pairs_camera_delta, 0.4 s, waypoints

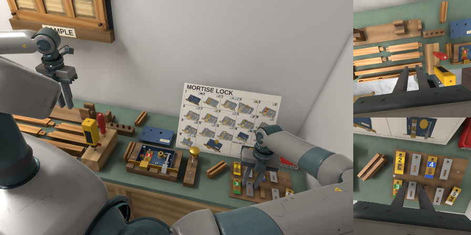R 292 262 929, -5 78 63, 98 18 -13, 35. L -439 -51 930, -5 78 63, 98 17 -13, 24. Base. Camera 805, 5 -77 -64

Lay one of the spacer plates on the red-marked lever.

R: position x=+0 y=+1 z=+1 rotation rx=+0.1 ry=+0.0 rz=-0.1 grip=-14 | L: position x=+0 y=+0 z=+0 | base forward=+0 left=+0 turn_left=+0.0
